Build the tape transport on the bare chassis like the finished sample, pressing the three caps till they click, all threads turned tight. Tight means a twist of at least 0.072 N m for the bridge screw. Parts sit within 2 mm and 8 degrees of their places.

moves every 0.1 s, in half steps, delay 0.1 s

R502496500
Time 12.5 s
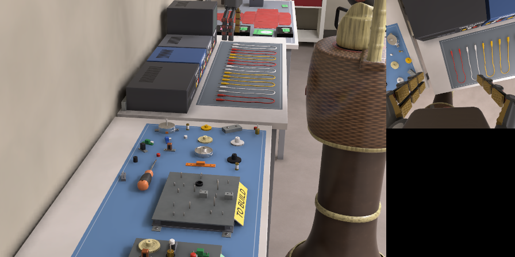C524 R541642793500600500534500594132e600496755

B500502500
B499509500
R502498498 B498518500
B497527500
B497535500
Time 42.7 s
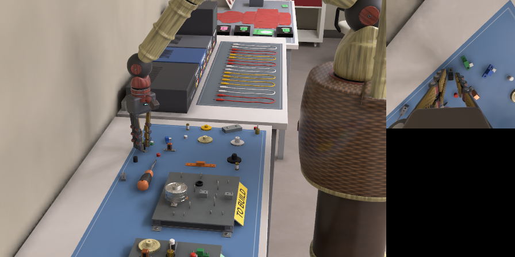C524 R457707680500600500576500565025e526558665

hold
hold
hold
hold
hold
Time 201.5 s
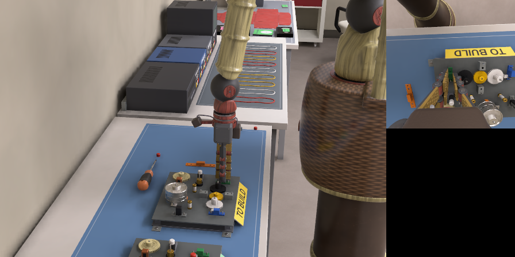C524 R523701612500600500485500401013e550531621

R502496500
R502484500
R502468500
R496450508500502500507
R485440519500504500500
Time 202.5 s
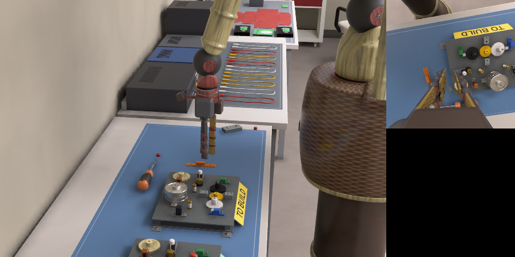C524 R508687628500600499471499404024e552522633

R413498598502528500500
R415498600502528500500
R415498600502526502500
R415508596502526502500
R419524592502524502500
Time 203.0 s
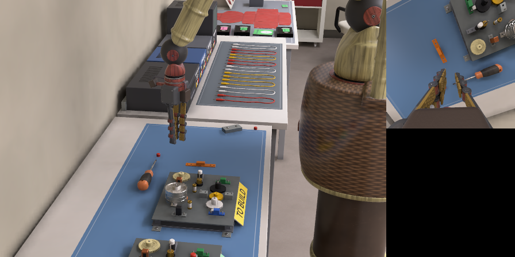C524 R484687654501600499448500414024e543529649

R434544575502520502500
R458558550502514502500
R479558527
R491542512502502502500
R500526502
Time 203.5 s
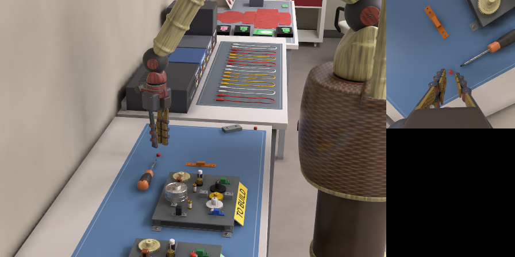C524 R471700669501600499438500422024e533545659

R504512498
R504504500
hold
hold
R502498500
hold
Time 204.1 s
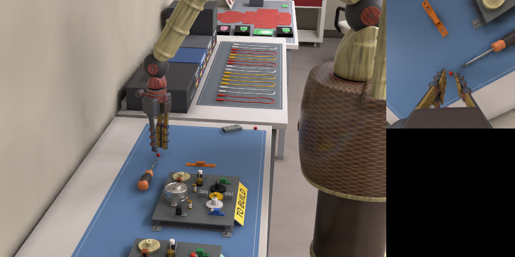C524 R471703669500600500438500422024e532549659

hold
hold
R502508500500502500500
R500520500
R502524500
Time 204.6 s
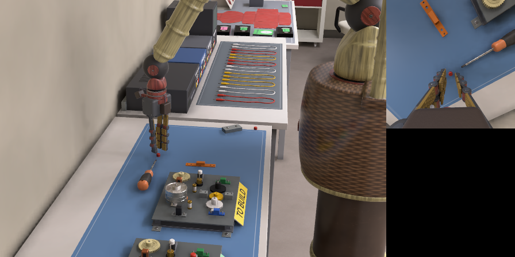C524 R471705669501600500437500422024e532549659

R502518502500500502500
R504508502
hold
hold
hold
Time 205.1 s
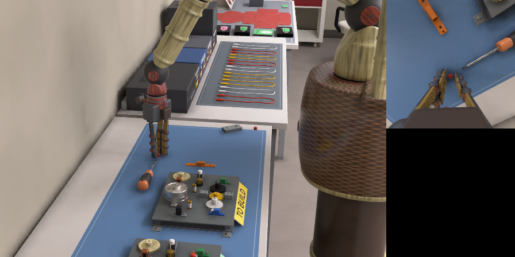C524 R471709669500600500437500422024e531553660

R502496500500500500482
hold
hold
hold
hold
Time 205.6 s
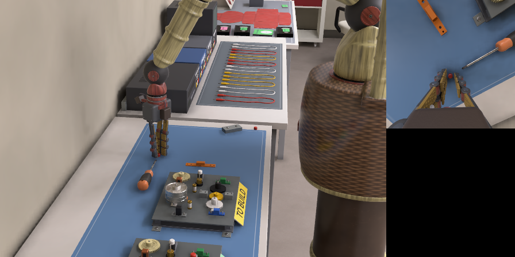C524 R471709669500600500437500422017e531553659

hold
hold
hold
hold
hold
R502478500
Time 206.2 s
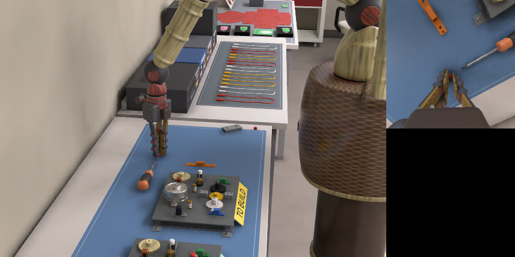C524 R471709669500600500437500422010e531553659

R504456498
R509426486500498500500
R519410471500494500500
R531414443500488500500
R544432418500484498500
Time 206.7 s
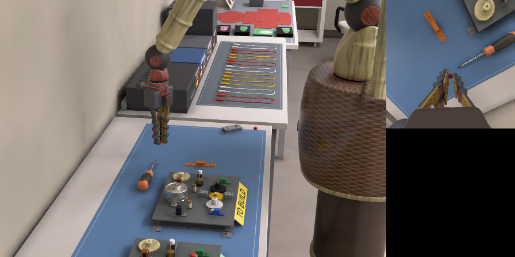C524 R473693664499600500439500421010e535541657

R553462400500480498500
R555482393498478498500
R559496391498478498500
R557496393498478498500
R557496393498478498500
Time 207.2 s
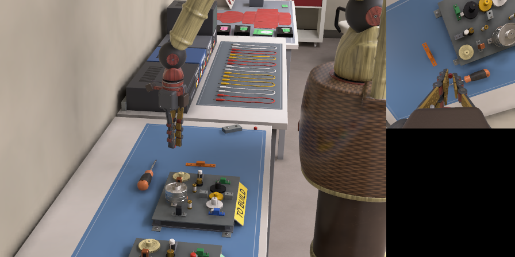C524 R486686637500600501455501411010e543529642

R557496391498478500500
R559498391498478500500
R559498391498476500500
R557498391498478498500
R559500391498478498500
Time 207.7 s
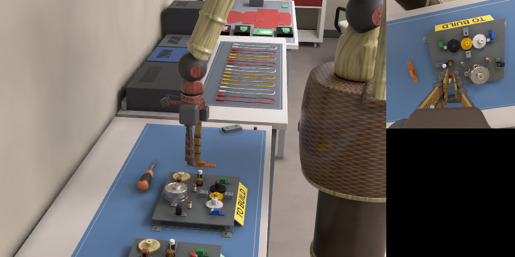C524 R501686609500600501474501403010e549525624

R555502395498478500500
R551506402498480500500
R544512420498484500500
R535520440498488500500
R522522463498492500500
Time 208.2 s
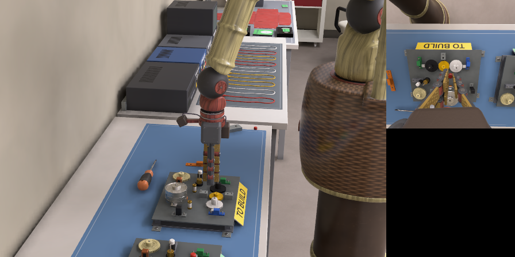C524 R513689584500600501491501400010e556526607

R511520483
R504514496
R502508500498500500500
hold
hold
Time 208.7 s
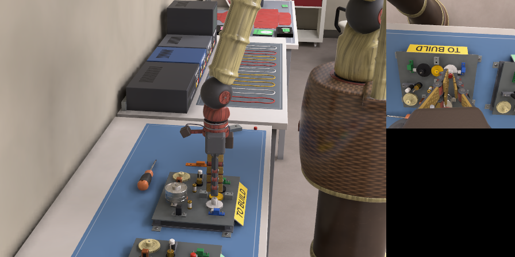C524 R515693580500600500493500400010e555530603

R504498502
hold
hold
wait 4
R502498500
R502500500
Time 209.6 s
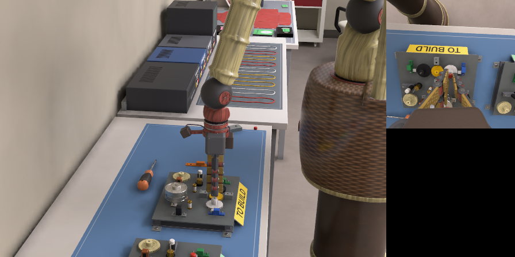C524 R515694580500600500493500400010e555530603

R502502500
hold
R502500502
R502500502
R502502502
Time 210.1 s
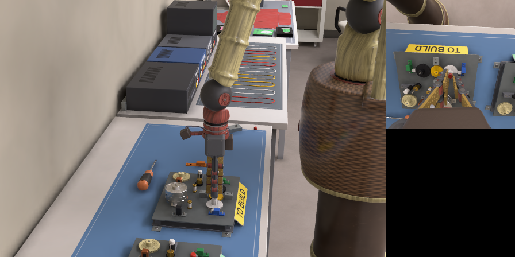C524 R515695580500600500493500400010e555531603

R502502500
R502502500
R502500500
hold
hold
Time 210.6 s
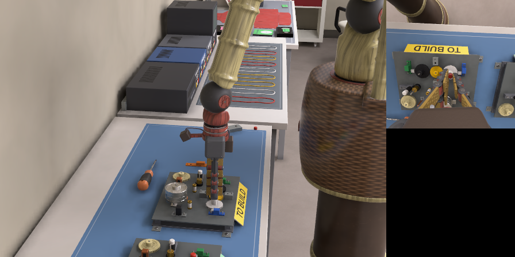C524 R515696580500600500493500400010e554532602

R504498502
R504500502500500500510
R502500502500500500507
hold
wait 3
R504494500
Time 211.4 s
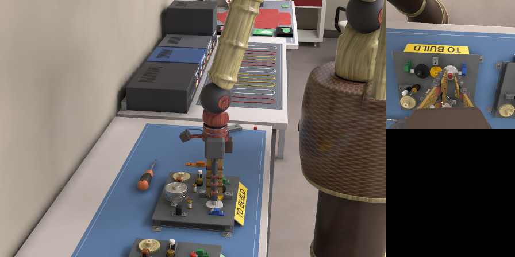C524 R514697580500600500493500400018e554533602

R504484500
R504476502
R502480502
hold
hold
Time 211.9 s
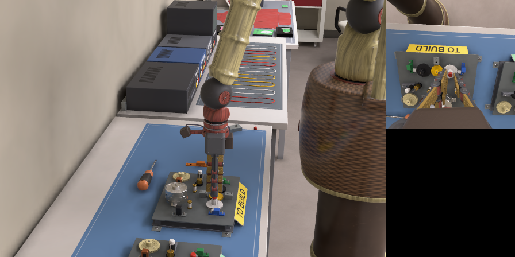C524 R515694580500600500493500400018e555530603

R502498500500500500482
hold
hold
hold
hold
